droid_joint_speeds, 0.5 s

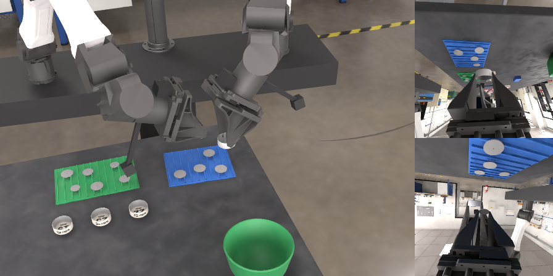R joints 26 38 89 21 24 -54, 437 38 103, -20 92 -35, -98 -21 2, 21. L joints 20 24 99 33 58 -50, 450 94 89, 14 -62 -77, 97 23 0, 34. Camera 1231 -55 675, -80 11 -59, 17 99 -4

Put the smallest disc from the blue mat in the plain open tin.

[-0.01, 0.04, -0.10, -0.03, -0.18, 0.08, 0.74, 0.05, -0.10, 0.10, 0.01, -0.01, -0.02, 0.57]
